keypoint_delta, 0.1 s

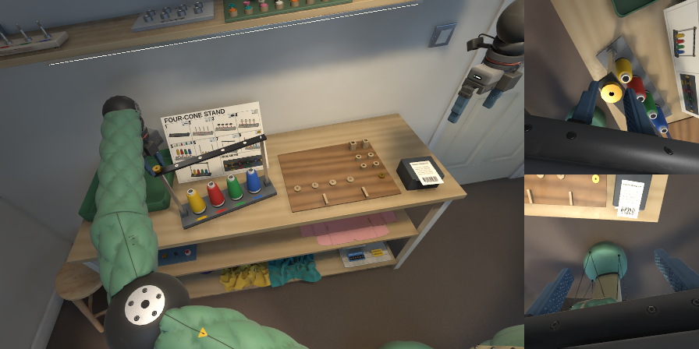R 497 431 551, 0 100 0, 92 0 40, 110. L -401 553 550, 0 100 0, 48 0 88, 34. Base. Camera 855, -8 75 66, 99 11 0

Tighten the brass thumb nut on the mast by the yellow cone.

R500500500 L500500500481500471518500528 B500500500
